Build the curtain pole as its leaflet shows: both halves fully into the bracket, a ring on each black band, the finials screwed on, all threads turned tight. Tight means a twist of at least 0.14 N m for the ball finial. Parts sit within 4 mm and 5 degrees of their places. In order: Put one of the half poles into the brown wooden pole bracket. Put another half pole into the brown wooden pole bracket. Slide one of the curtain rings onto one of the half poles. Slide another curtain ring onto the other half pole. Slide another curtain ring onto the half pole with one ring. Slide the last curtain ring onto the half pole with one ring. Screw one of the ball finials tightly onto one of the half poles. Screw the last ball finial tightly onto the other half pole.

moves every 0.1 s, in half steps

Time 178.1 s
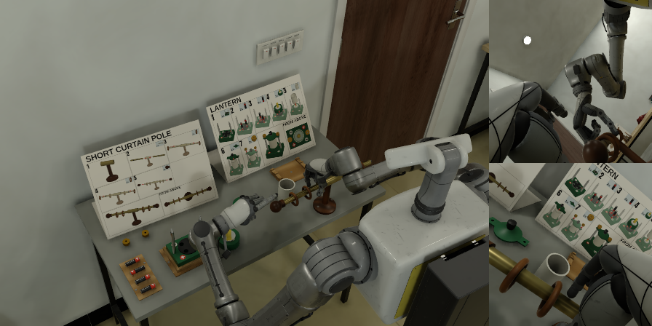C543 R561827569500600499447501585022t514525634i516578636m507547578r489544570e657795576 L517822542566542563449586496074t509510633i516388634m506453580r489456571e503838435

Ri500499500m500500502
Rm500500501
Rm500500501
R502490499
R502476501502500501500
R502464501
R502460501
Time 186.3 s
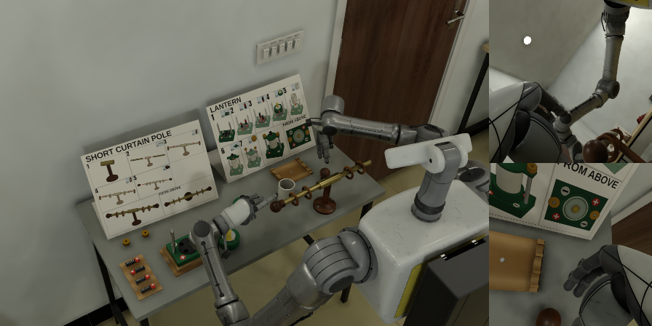C543 R577839621508589455497545589052t513517634i526585636m507586635r489543572e654785580 L517822542566542563449586496074t509510633i516388634m506453580r489456571e503837435

Rt500499500
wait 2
R501500498
R499498498
hold
R501498498
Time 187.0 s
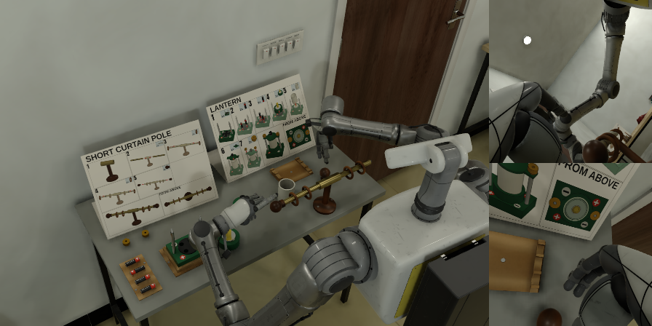C543 R576839621508589455497545589053t513516634i526585636m507586635r489543572e654786580 L517822542566542563449586496074t509510633i516388634m506453580r489456571e503837435

hold
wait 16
R503510490
R505524485
R504536478
R504538478
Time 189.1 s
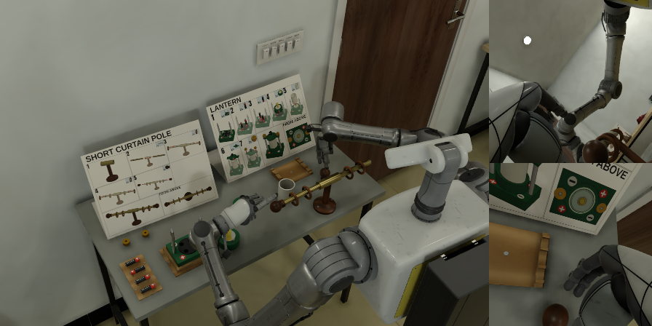C543 R577844618508589455497545589053t513516634i526585636m507586635r489543572e655788579 L517822542566542563449586496074t509510633i516388634m506453580r489456571e503837435

R504536478
R505528483
R504520487
R503516490
hold
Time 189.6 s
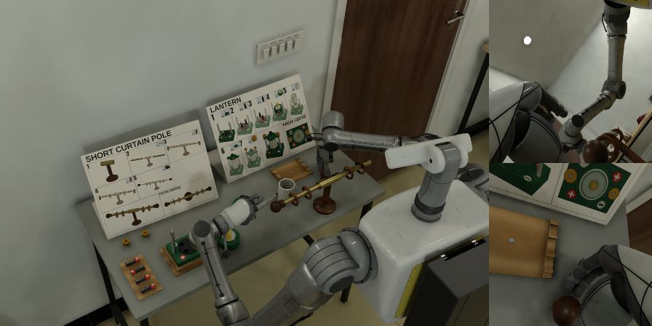C543 R578851615508589455497545589053t513516634i526585636m507586635r489543572e657793577 L517822542566542563449586496074t509510633i516388634m506453580r489456571e503837435

hold
hold
R502498499
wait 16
Rt500503500i500497500m500498500 L504494499494498500500t501495501i500506501
Rt501505500i500495500m500495500 L508488502489494503500t501492501i500510501
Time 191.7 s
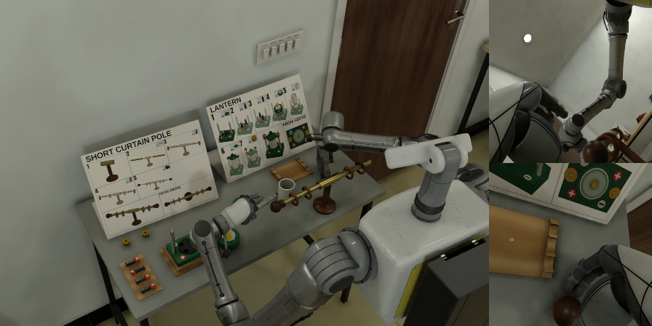C543 R578851615508589455497545589051t513517634i526584636m507585635r489543572e657793577 L517821542565544562449586493069t509508634i517391635m506453580r489456571e502837434

Ri500495500 L510482503482492505500t502490501i500512501
Rt501505500i500494500m500495500 L513478504477488506500t502490500i500511500
Rt501504500i500494500m500496500 L515474507471484506500t502490500i500510500
Rt501504500i500494500m500496500 L518470510465480506500t502490500i500511500
Rt501504500i500494500m500496500 L521462513460476509500t502490500i500511500
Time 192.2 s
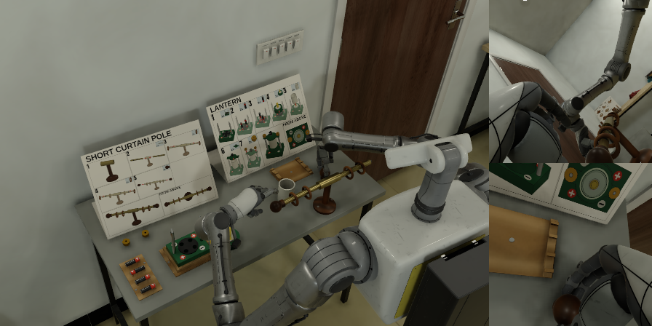C543 R578851615508589455497545589037t514523634i526575636m507578635r489543572e657793577 L520816544555563556447577465044t512492634i517409635m506453580r489456571e496833430

Rt500501500i500494500m500496500 L523458513458470508500t502490500i500511500
Ri500498500m500500501 L526456512458466508500t502490500i500511500e461472513
R502496499t501508498i499497498m500498499r500501499 L529456515457464506500t502491500i500511500e474482538
R502488499t501516497i499495498m500496498r500500497 L534458519458460506500t501492500i499505500e487492565
R502478501t502519496i499492498m500493497 L540462527458458506500t501493500i499504500e501498592
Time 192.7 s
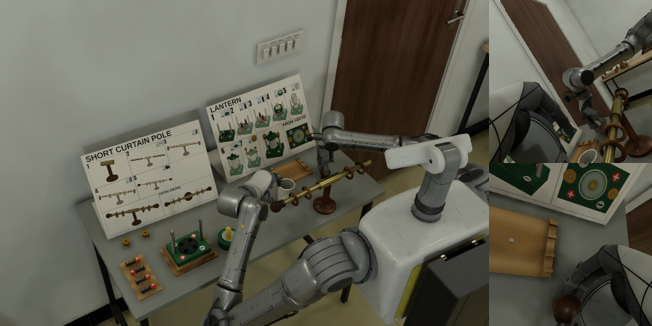C543 R578850615508589455497545589034t514525634i526574635m507576635r489543570e657793577 L526807548535585540460552425024t514478634i516423636m506453580r489456571e487827436

R501470498t501517496i499491498r500500497 L556472536460456507500t500501500i500504500e520504621
R502462499t501516497i499489498m500491498r500500497 L573482547462454507500t500495499i501511498m500500498r500500498e539504648
R513458500496498505500t501516496r500500497 L593492559467454507500t500499500i500501500m500500501r500501500e561502663
R524458505495494511500t501516496r500500497 L607498568469454507500i500500499m500500501
R539470508492490519500t501517496i498491498m499492498r500501497 L615504570470454508500t500499501i499495501
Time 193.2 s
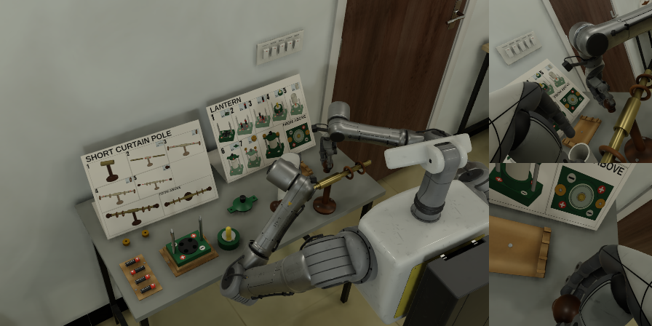C543 R580840615505589454492546588033t514525634i526573636m507576635r489543565e661789579 L547806562519596522494523403019t514475634i517427635m506453580r489457571e499827472

R552482509488486526500t501517496r500501497 L619508569472454508500r500500501
R565486511486484533500t501517496r500501497 L619508569474454509500t500498500e578440643
R577486515486480540500t501517496m500493497r500501497 L617508569476454510500e548406638
R587484518486478546500t501517496 L607510568480454511500e543394628
R592484520485476550500t501517496r500501499 L597510561484456510500e557400609
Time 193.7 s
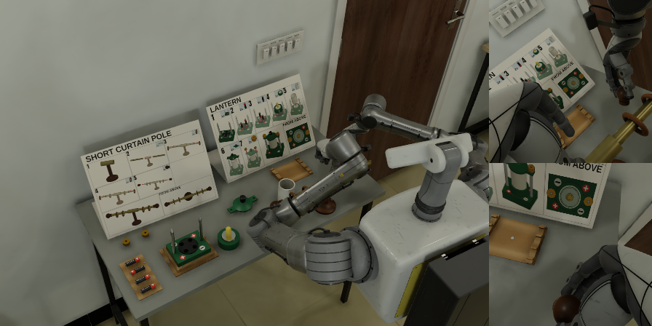C543 R598837619485581443462548579033t514525634i526573636m507576635r489545561e684790573 L575809579506600506533504406018t515473634i516425636m506453580r489457572e517810507

R594484520486476554500t501517496m500493498r500502499 L585508551489462509500e561410588
R591484517488478555500t501517496 L569510542491470508500e557424565
R581484510488478555500t501517496 L548524529494480505500e538446541
R570484503489478557500t501517496 L528538517498486501500e516466522
R557486497491480558500t501517496 L511546505e495482509
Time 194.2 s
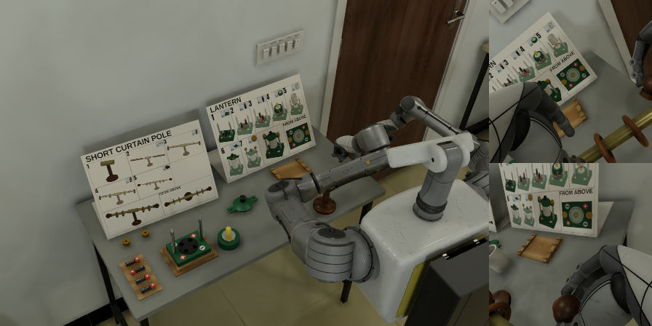C543 R618832621463562431428527563033t514525634i526573636m507576635r489547560e699792565 L589816588499600500553500415018t515473634i516425636m506453580r489457572e529793523

R547488489491482556500t501517496 L502546501e484488504
R540488485491482556500t501517496 L499540498e485492502
R537488482493482556500t501517496 L499530498e489492501
R531488480494484555500t501517496 L499524496e491492502
R527488481493488550500t501517496 L499516496e493492502
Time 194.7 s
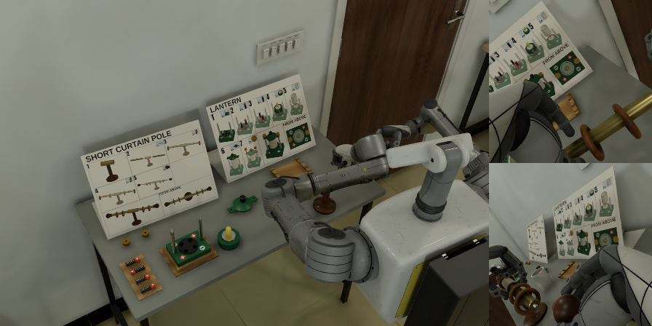C543 R628828618449537422415491551033t514525634i526573636m507576635r489547560e697801562 L589825588500600500552500415018t515473634i516425636m506453580r489457572e526791523

R524492484493490544500t501517496 L499508498e498496501
R517494484495492538500t501517496 L499502498e501496502
R504496480498494529500t501517496
R490498476498496520500t500517496
R478502475497496511500t500517496
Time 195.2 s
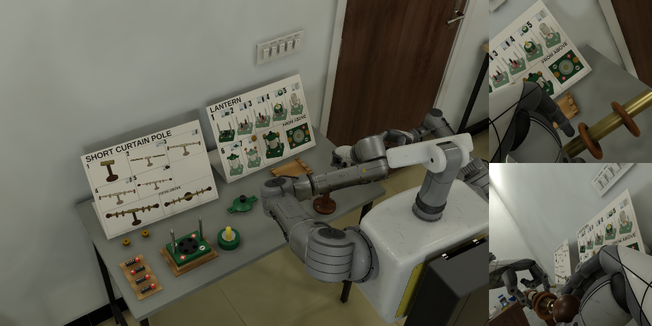C543 R629827614445520419418469548033t514525634i526573636m507576635r489547560e691806561 L589826588500600500552500415018t515473634i516425636m506453580r489457572e525790523

R475502478t500517496
R484502485t500517496
Rt500517496
Rt500517496
R499496498t500517496
Rt500517496
Rt500517496
R497498495502500501500t500517496 L497498497
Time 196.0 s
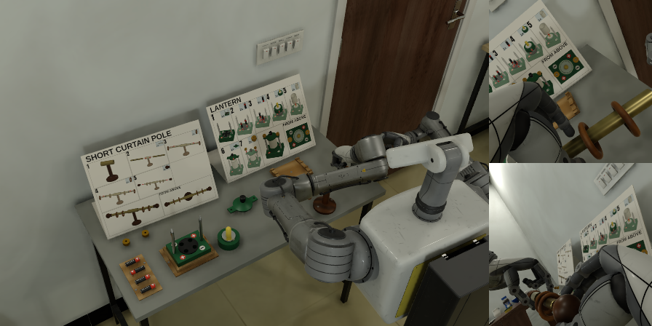C543 R627828612446519418418469547033t514525634i526573636m507576635r489547560e691808559 L589826588500600500552500415018t515473634i516425636m506453580r489457572e525790523

R497496495t500517496 L495498494
R497496495t500517496 L495498494
Rt500517496
Rt500517496
Rt500517496
Rt500517496 Lt500497500i500503500
Rt500517496 Lt501495500i500506500e501490504
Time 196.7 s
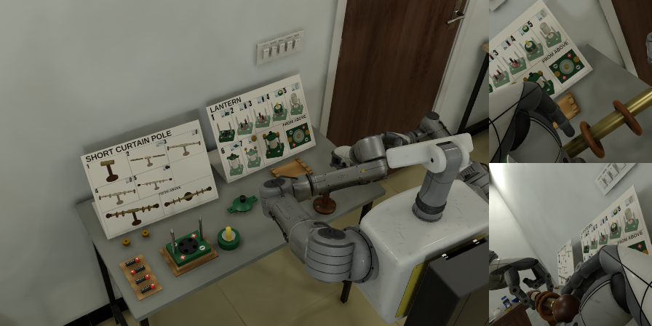C543 R626828611446519418418468547033t514525634i526573636m507576635r489547560e691808559 L589826587500600500552500415017t515473634i516426636m506453580r489457572e524791523

Rt500517496 L501498496t501495500i500506500
Rt500517496 Lt501495500i500506500
Rt500517496 Lt501496500i501506500
Rt500517496 Lt501496500i501506500
Rt500517496i499490497 Lt500501500i501507500
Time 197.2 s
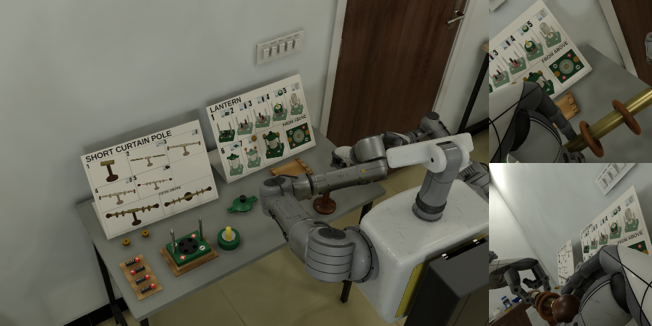C543 R626828611446519418418468547033t514525634i526573636m507576635r489547560e691808559 L589826587500600500552500415007t516466634i517434636m506453580r489457572e524789523

Rt500517496 Lt501492498i501510497m500500499r500500499
Rt500517496m500494498 Lt502479493i503521491m500500497r500500497
Rt500517496 Lt504466486i506530484m500500496
Rt500517496i499491498 Lt504465485i506530485r500500497e500490506
Rt499517496 L499496498t504465485i506530485m500500497r500500497
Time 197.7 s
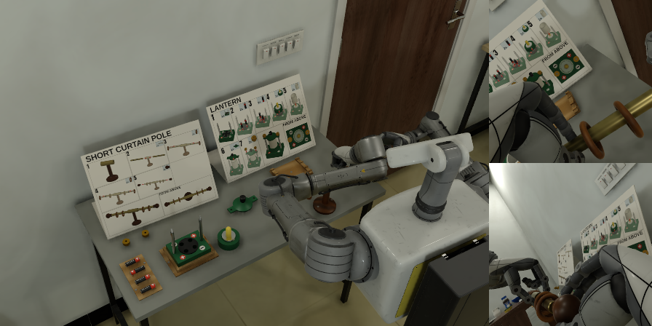C543 R626828611446519418418468547033t514525634i526573635m507576635r489547560e691808559 L589826587500600500552500415004t516465634i517437635m507453577r489457569e524789523

Rt499517496 L497496497t504466485m500500497r500500497e494480506
Rt499517496 L495496494t504466485m500500497r500500497e491474508
Rt499517496 Lt504466485i506531485m500500497r500499497e492478506
Rt499517496 L495498496t504467486m500500497r500499497
Rt500517496 Lt504466485m500500497r500499497
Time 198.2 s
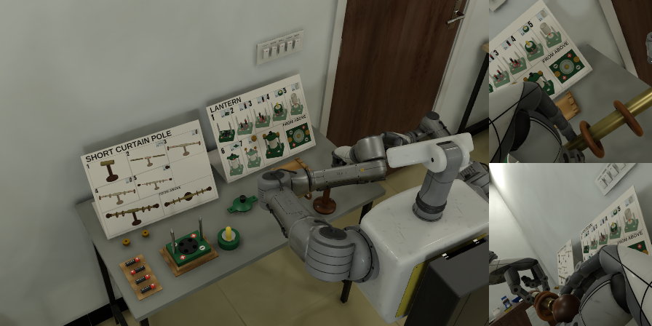C543 R626828612446519418418468547033t514525634i526573636m507576635r489547560e691808559 L589826587500600500552500415004t516465634i517437635m507452573r489456564e522785525

Rt500517496 Lt504467485m500500497
Rt500517496 Lt504467485m500500497r500499498
Rt500517496 Lt504467485m500499497
R496496493t500517496 Lt504467486i506532484r500499499
R495496490501502498500t500517496 Lt504467486r500498499
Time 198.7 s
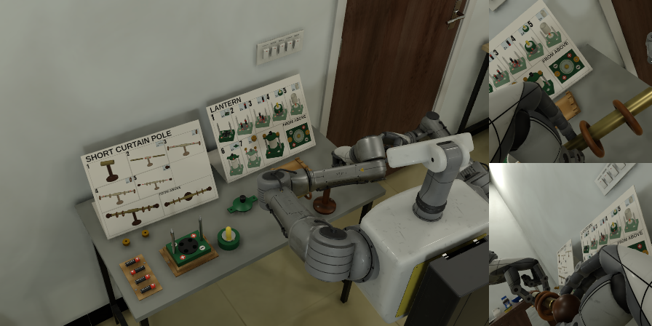C543 R626828611446519418418468547033t514525634i526573636m507576635r489547560e691808559 L589826587500600500552500415004t516465634i517436636m507451568r489455561e522785525

R493496489501504498500t500517496 Lt504467486
R495496490t500517496 Lt504467486
R493496489t500517496 Lt504467486
R492496491t500517496 Lt504467486
R492496491t500517496 Lt504467486
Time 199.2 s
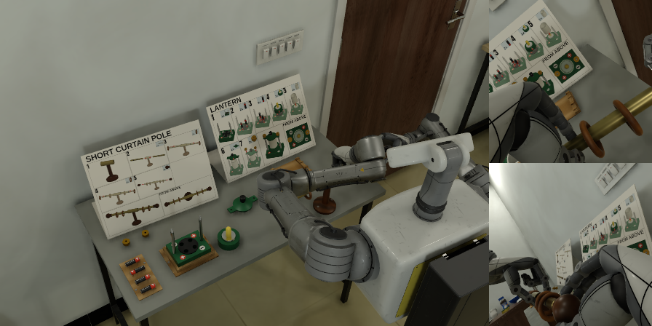C543 R625827610444520419418469549033t514525634i526573636m507576635r489547560e693810557 L589826587500600500552500415004t516465634i517437636m507451568r489453560e522785525

R492496491501502498500t500517496 Lt504467486
R490498491t500517496 Lt504467486
R492498491t500517496m500494499 Lt504467486
Rt500517496 Lt504467486
Rt500517496 Lt504467486
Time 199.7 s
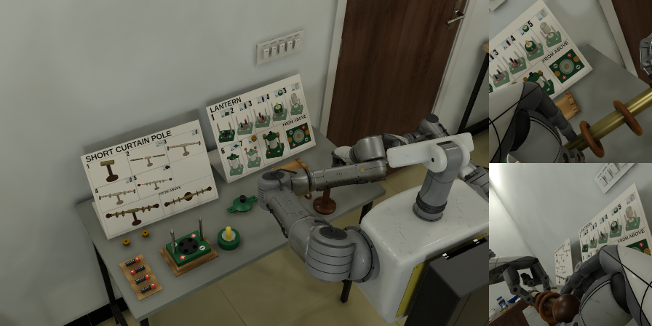C543 R623828609444520420418469549033t514525634i526573636m507576635r489547560e694811555 L589826587500600500552500415004t516465634i517437636m507451568r489453560e522785525

Rt500517496 Lt504467486
Rt500517496 Lt504467486
R497496495498500499500t500517496 Lt504467486
R497496497491500495500t500517496 Lt504467486
R495498496479498487500t500517496 Lt504467486
R495500496463498476500t500517496 Lt504467486
R495504496444498464500t500517496 Lt504467486
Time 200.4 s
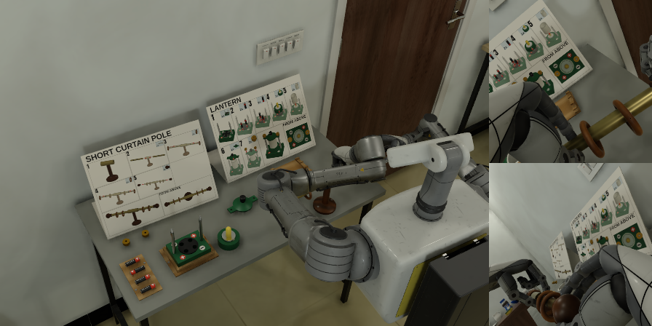C543 R623828609447511416416489552033t514525634i526573636m507576635r489547560e694809556 L589826587500600500552500415004t516465634i517437636m507451568r489453560e522785525

R497506497421498449500t500518496i498491497e513470519 Lt504467486
R497508495404498438500t500518495 Lt504467486
R498508493397498433500t500518495 Lt504467486
R498508493395498433500t500518496 Lt504467486
R501506490395498433500t500517496e503460526 Lt504467486
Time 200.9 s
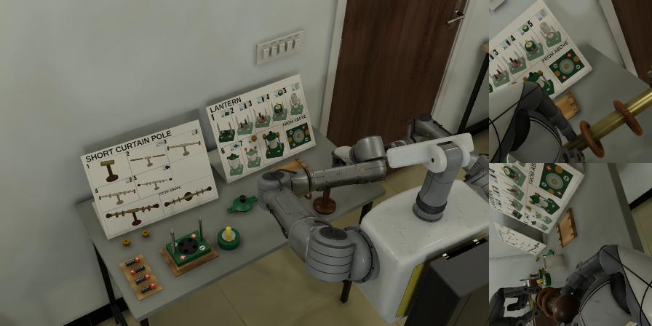C543 R623829609442467426432570522033t514525634i526573635m507575635r489547560e698802560 L589826587500600500552500415004t516465634i517437636m507451568r489453560e522785525

R502504488395496433500t500517496 Lt504467486
R504502487397496433500t500518496 Lt504467486
R504500487397496433500t500518496 Lt504467485
R504498487397496433500t500518496 Lt504467486
R504496487397496433500t500518496 Lt504467486
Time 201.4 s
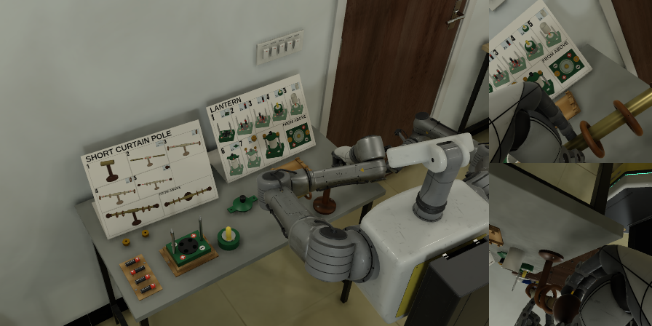C543 R623829608418454465481579442033t514525634i526573635m507575635r489547560e699793564 L589826587500600500552500415004t516465634i517437636m507451568r489453560e522785525

R504492487397496433500t500518496 Lt504467486
R502490488400496436500t500518496 Lt504467486
R501490490412496446500t500518496 Lt504467485
R500490492429496458500t500518496 Lt504467486
R500492494450496470500t500518496 Lt504467486
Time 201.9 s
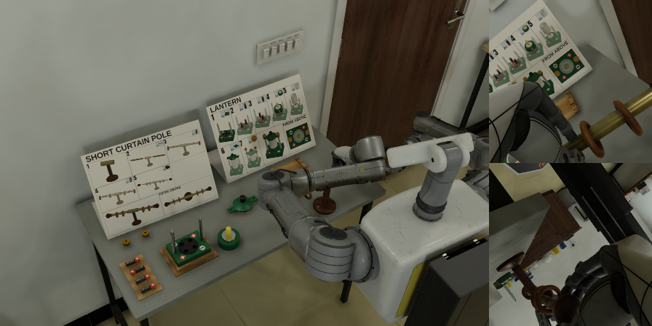C543 R624829608402481490507517402033t514525634i526573635m507575636r489547560e698788567 L589826587500600500552500415004t516465634i517437636m507451568r489453560e522785525

R498494493468496480500t500518496 Lt504467486
R497496495485498489500t500517496 Lt504467486
Rt500518496 Lt504467486
Rt500517496 Lt504467485
Rt500518496 Lt504467485
Rt500512498i499494499m500496499 Lt504467485
R498496493503500503500t500503500i500499500m500499500 Lt504467486
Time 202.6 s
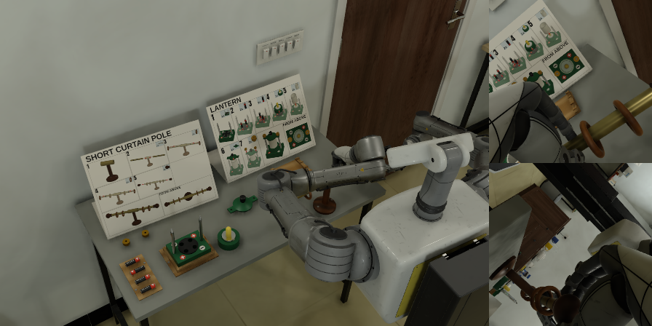C543 R624829608401487490509506401033t514525634i526573635m507575636r489547560e698788568 L589826587500600500552500415004t516465634i517437636m507451568r489453560e522785525

R500496494510500507500t500499500i500501500m500501500 Lt504467486
R500498494523500513500 Lt504467486
R497500495542502525500i500501500m500501500 Lt504467486
R496504499570504544500t500500499i500501500m500501500 Lt504467486
R495506503591504557500t500497500i500504500m500504500 Lt505467486
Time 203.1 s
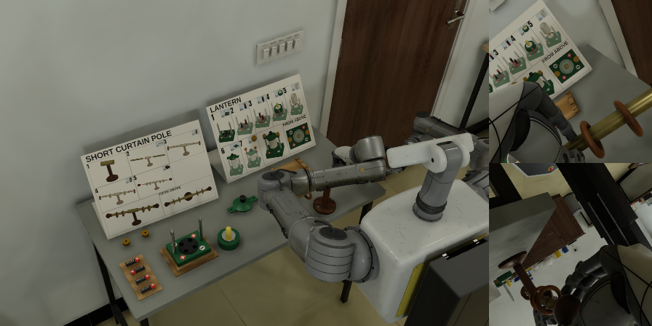C543 R624829607404476487506529405037t514523634i526574635m507577636r489547560e699790566 L589826587500600500552500415005t516465634i517437636m507451568r489453560e522785525

R492504506602504564500t499495500i500506500m500505500r500498504 Lt505467485
R492500506604504565500i500506500r500497507 Lt505467485
R491498508604506565500t500498500r500497507 Lt505467485
R491496508602506564500t500501500i499502500r500499506 Lt505467486
R492494506602504564500r500500504e489528488 Lt504467486
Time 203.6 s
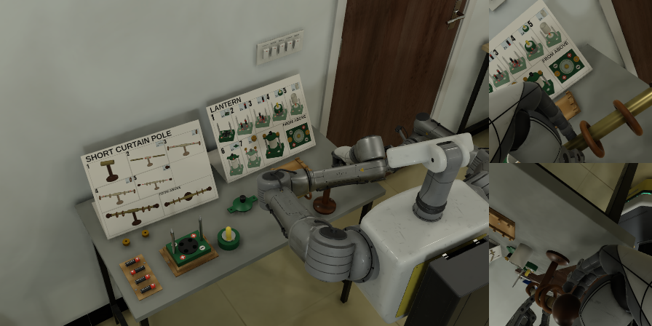C543 R623829608428452449462588471047t513518634i526581635m507582636r489544568e698798562 L589826587500600500552500415004t516464634i517436636m507451568r489453560e522785525

R492492506604504565500r500500503e489526488 Lt505467486
R494488505604506565500r500500502 Lt505467486
R495486503602506564500 Lt505467486
R496484501602506564500 Lt505467486
R496484499602504564500 Lt505467485
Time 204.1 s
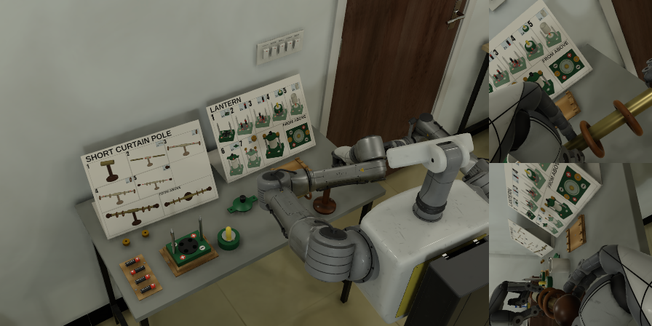C543 R623828609446477419423552537046t513519634i525582635m507582636r489544571e696806558 L589826587500600500552500415004t516465634i517437636m507451568r489453560e522785525

R499486496604504565500 Lt505467485
R500486494604502565500e471528493 Lt505467486
R501486490604502565500e470526495 Lt505467486
R501486490602502564500e466524496 Lt505467486
R503490489601502566500e464524495 Lt505467485
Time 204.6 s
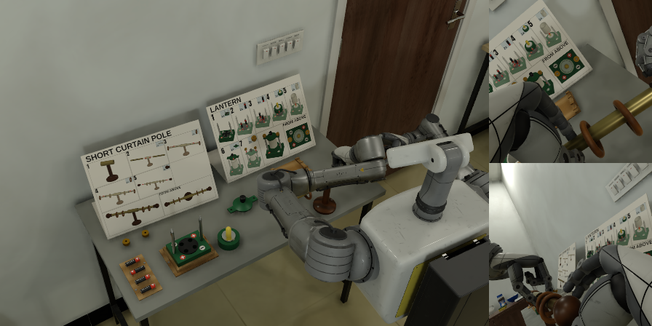C543 R623827608443525422420460545046t513520634i525582635m507582636r489544571e691814554 L589826587500600500552500415004t516465634i517437636m507451568r489453560e522785525

R504492487602500564500 Lt505467485
R505496485604500565500 Lt505467486
R505498485604500565500e466512502 Lt505467486
R504500487602500562500e483500507 Lt505467486
R504502487602500562500e503486511 Lt505467485
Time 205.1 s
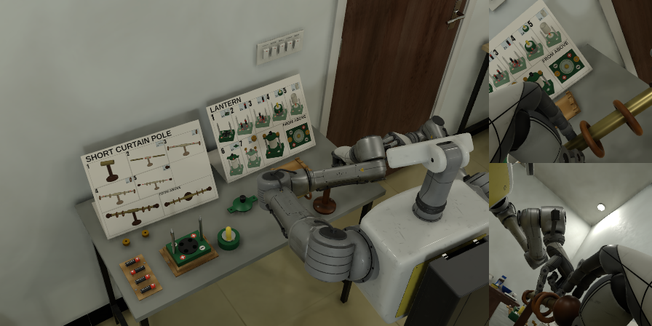C543 R624827607418543463466410472046t513520634i525582635m507582636r489544571e684819552 L589826587500600500552500415004t516465634i517437636m507451568r489453560e522785525

R503504489604500563500e514478515 Lt505467486
R502506488599500559500e514480515 Lt505467486
R500506492587500551500e514478515 Lt505467486
R500506494571498542500e514476517 Lt505467485
R501502496551500530500e512476516 Lt505467485
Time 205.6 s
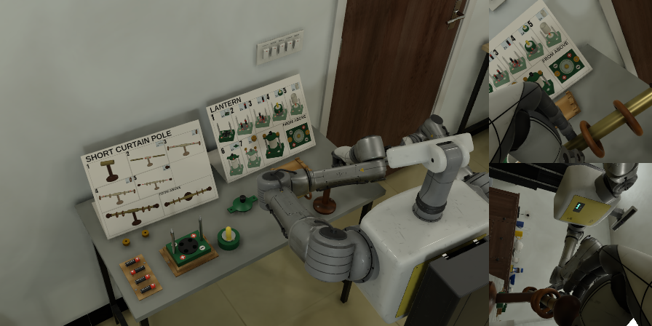C543 R624828607402519489499448414046t513520634i525582635m507582636r489544571e689815554 L589826587500600500552500415004t516465634i517437636m507451568r489453560e522785525

R499500496534500519500 Lt505467486
R499498496516500509500e502490509 Lt505467486
Lt505467486
Lt505467485
Lt505467485
Rt500502500i500498500m500497499 Lt505467486
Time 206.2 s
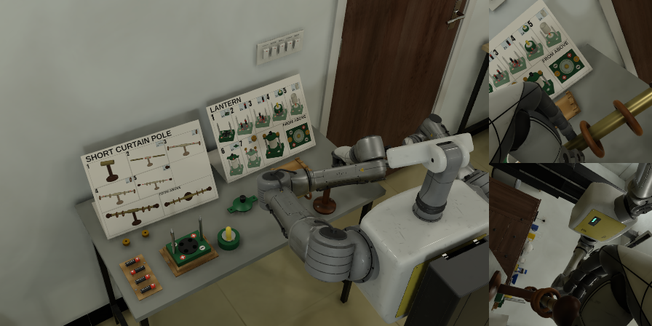C543 R624828607401509492505467406046t513520634i525582635m507582636r489544571e691813555 L589826587500600500552500415004t516465634i517437636m507451568r489453560e522785525

Rt501505500i500496500m500494499 Lt505467486
Ri500496500 Lt505467486
Rt500501500i500496500m500495500 Lt505467486
R501496496499500498500t500498500i500496500m500496500 Lt505467486
R501496496497498497500i500496500m500499500 Lt505467485
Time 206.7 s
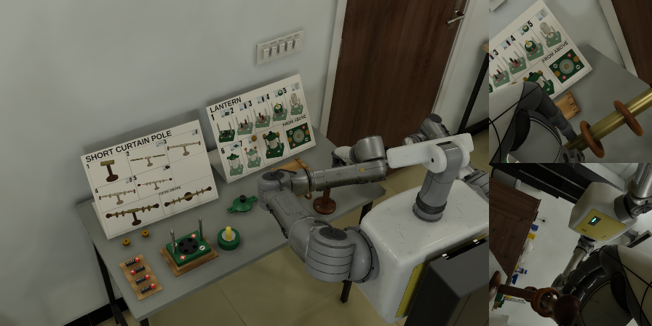C543 R624828607401509492505467406038t514521634i525576635m507575635r489544571e691813555 L589826587500600500552500415004t516465634i517437636m507451568r489453560e522785525

R501496496495498496500i500496500m500501500 Lt505467485
R499496498492500493500i500496500 Lt505467485
R499494498483500488500i500496500 Lt505467486
R499492498465500479500i500498500 Lt505467486
R498490499443500466500t500506499m499498499 Lt505467486
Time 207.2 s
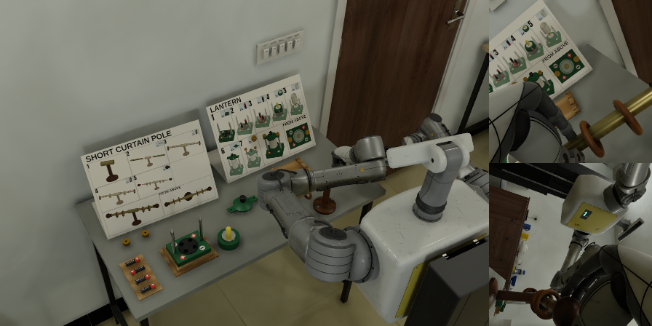C543 R624828607402517489502453412038t514520634i525571636m507576635r489544571e692812555 L589826587500600500552500415004t516464634i517436636m507451568r489453560e522785525

R496488499423498452500t501511499i500497499m499495499r500500497e510474516 Lt505467486
R495488503409498443500t501516497i499494498m499493498e513468519 Lt505467486
R494488505401500439500t501516497i499492498m500492498r500500497e513468519 Lt505467486
R494490506400500436500t501515497r500500497e507480512 Lt505467486
R494492506400500436500t501516497i499491498m500490497r500500497e498492506 Lt505467486
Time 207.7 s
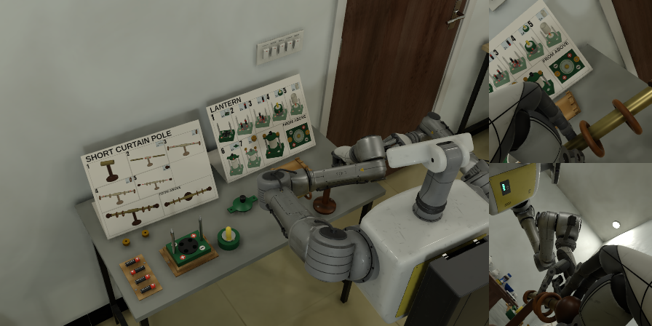C543 R624827607419544462466411471032t514525634i526570635m507575635r489544567e696806558 L589826587500600500553500415004t516464634i517436636m507451568r489453560e522785525

R492496506400500438500t500516497r500500497e495500503 Lt505467486
R492498506400500438500t500516497r500501497e494504500 Lt505467486
R494502506400500436500t500516497r500501497e499498504 Lt505467486
R494504506402500437500t500516496r500501497e501494504 Lt505467486
R493506504400500436500t500516496r500501497 Lt505467486
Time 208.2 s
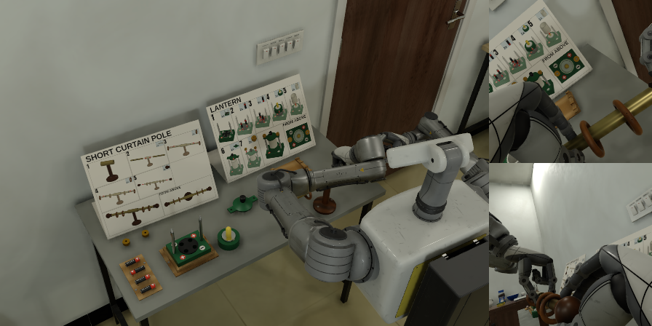C543 R623827608442530424423449539031t514524634i526570635m507575635r489545563e696805559 L589826587500600500553500415004t516464634i517436636m507451568r489453560e522785525

R495508503400500436500t500516496 Lt505467486
R496510499400500436500t500516496r500501499 Lt505467486
R499512498402500437500t500516496r500501499e505480510 Lt505467486
R499512496402500437500t500516496 Lt505467486
R500512492400498436500t500516496 Lt505467485
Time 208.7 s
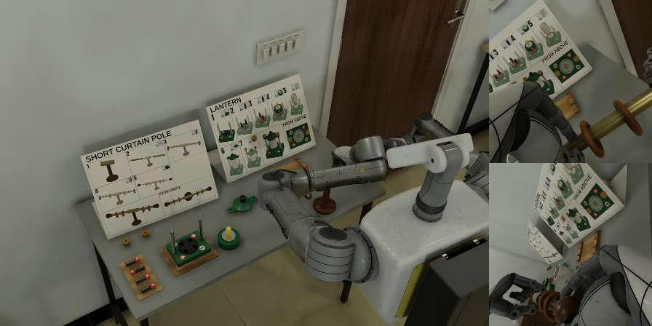C543 R622828609447484417419539544031t514524634i526570635m507574635r489546560e699799561 L589826587500600500552500415004t516465634i517437636m507451568r489453560e522785525

R503512490400498436500t500516496 Lt505467486
R503510489401498434500t500516497 Lt505467486
R504508487401498434500t500517497i498493498 Lt505467486
R507504485400498436500t500517497e494484513 Lt505467485
R507502485401498439500t500517496m500492498e492482514 Lt505467485
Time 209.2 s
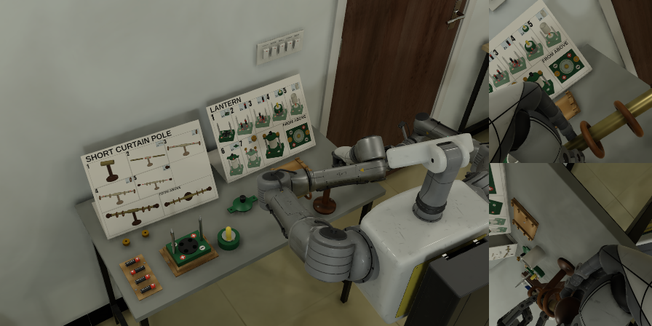C543 R623829609429454447458588479032t514524634i525569635m507574635r489546560e701793564 L589826587500600500552500415004t516465634i517437636m507451568r489453560e522785525

R505498485401496439500t500517496e488488513 Lt505467485
R504494487400496438500t500517496e486492512 Lt505467485
R504492487400496438500t500516496e488500505 Lt505467485
R503490489403496439500t500516496e487498509 Lt505467486
R503490490416496447500t499516496 Lt505467486
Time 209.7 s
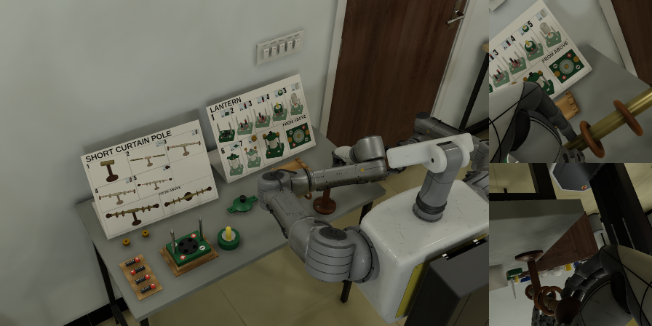C543 R623829607406469484499547412032t514524634i525570635m507574635r489546560e700790566 L589826587500600500552500415004t516465634i517437636m507451568r489453560e522785525

R502490492431498458500t499516496 Lt505467486
R500492494450498470500t499516496 Lt505467486
R499494496468498480500t499516496 Lt505467486
R499494498484498491500t499516496m500491497 Lt505467486
R499496498t499516497 Lt505467486
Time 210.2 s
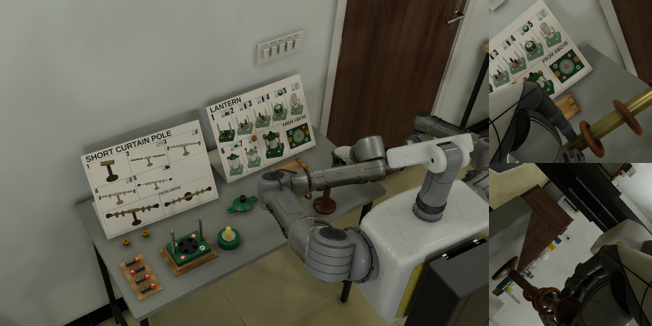C543 R623829607401488491508507401032t514524634i525570635m507574635r489546560e699788567 L589826587500600500552500415004t516465634i517437636m507451568r489453560e522785525

R499498496500500500500t499516497 Lt505467486
Rt499516496 Lt506467486
Rt499517496i499493498
R499496498t499511498i499495499m500494498
R499494498504500501500t500502500i500499500m500499500
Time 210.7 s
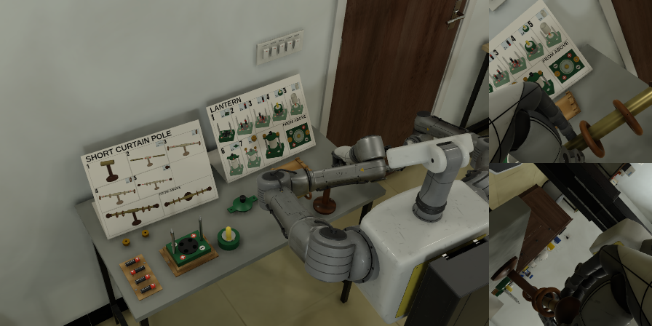C543 R624829607401488491508507401032t514524634i526570635m507574635r489546560e699788567 L589826587500600500552500415004t516465634i517437636m507451568r489453560e522785525

R499492496511500505500t500499500i500501500m500501500
R499492496523502515500
R499496498542502527500t500499500i500501500m500501500
R496502501571502542500i500501500m500501500
R494506505594502556500t500497500i499503500m500504500
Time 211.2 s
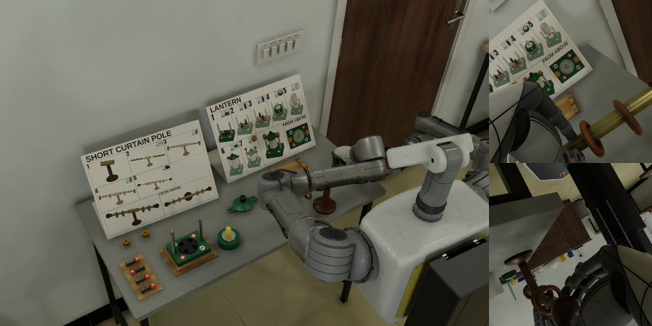C543 R624828607406470484500546411038t514521634i526573636m507576635r489546560e701790565 L589826587500600500552500415004t516465634i517437636m507451568r489453560e522785525

R492504506602502562500t499495500i499509500m500506500r500498504e493524489
R492502506604502563500i499511499r500499506
R491498508604502563500t500499500i500508499r500499507
R492496506604502563500t500502500i501502500r500499506
R492492506604502563500t501503500r500499505
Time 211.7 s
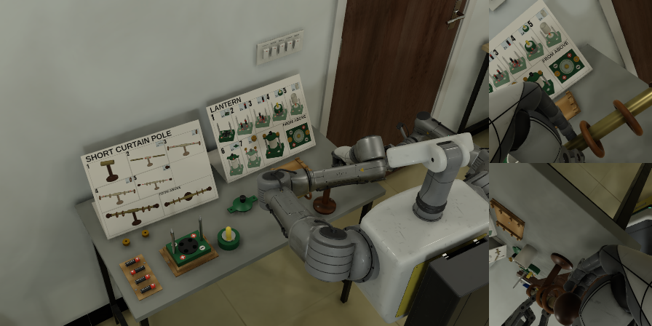C543 R623828608430455445458589481048t513518634i526583635m507582635r489544568e700797562 L589826587500600500552500415004t516465634i517437636m507451568r489453560e522785525

R493492504604502563500r500499504
R494490505602502564500i500499500e485532487
R495488503602502564500e483532488
R496486501604502565500e479534487
R497486497604502565500e475536486
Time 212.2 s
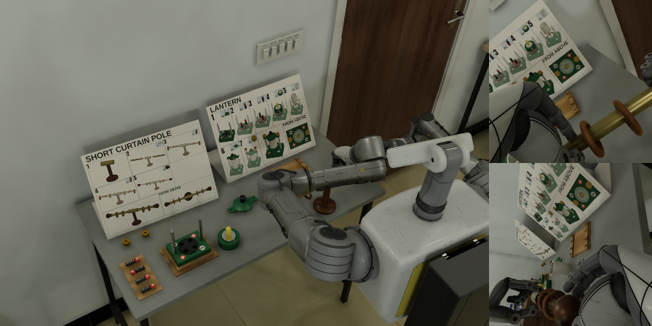C543 R623827609447488416419536546046t513520634i526582635m507582635r489544571e697805558 L589826587500600500552500415004t516465634i517437636m507451568r489453560e522785525

R499484496602500564500e472534489
R500486494604500565500e469534491
R501488490604500565500e467530492
R502488488604500565500e464528493
R504490487602498564500e461524497
